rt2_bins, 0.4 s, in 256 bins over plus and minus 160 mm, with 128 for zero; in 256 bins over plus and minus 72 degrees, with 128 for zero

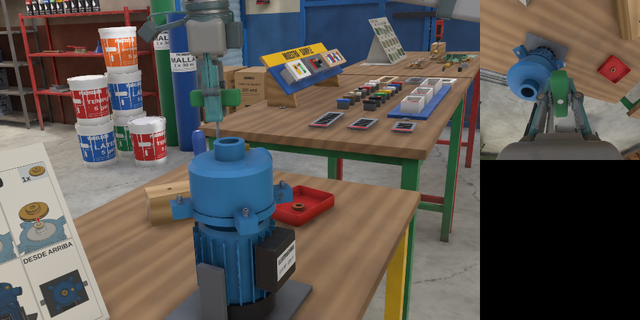R 876 113 310, 0 -3 -100, 38 -92 3, 20. Base. Camera 490 680 451, 50 -81 -31, -86 -51 -5

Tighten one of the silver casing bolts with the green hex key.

0 127 129 128 128 128 212 224 128 128 128
